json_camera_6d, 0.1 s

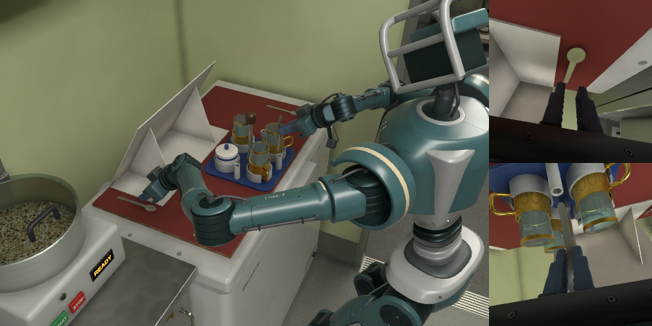R 115 -98 1444, -73 24 64, -44 56 -70, 9. L -279 89 1379, -64 37 68, -43 56 -71, 16. Base. Camera 1007, -1 -78 -63
{"right": {"position": [0.115, -0.098, 1.444], "rotation": [0.524, 0.797, 0.301, -0.442, 0.557, -0.704], "gripper": 0.009}, "left": {"position": [-0.279, 0.089, 1.379], "rotation": [0.644, 0.738, 0.202, -0.426, 0.565, -0.707], "gripper": 0.016}, "base": [0.000, 0.000, 0.000]}

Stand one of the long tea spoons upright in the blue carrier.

{"right": {"position": [0.117, -0.094, 1.447], "rotation": [0.526, 0.794, 0.303, -0.439, 0.559, -0.703], "gripper": 0.000}, "left": {"position": [-0.279, 0.089, 1.379], "rotation": [0.644, 0.738, 0.202, -0.426, 0.565, -0.707], "gripper": 0.016}, "base": [0.000, 0.000, 0.000]}
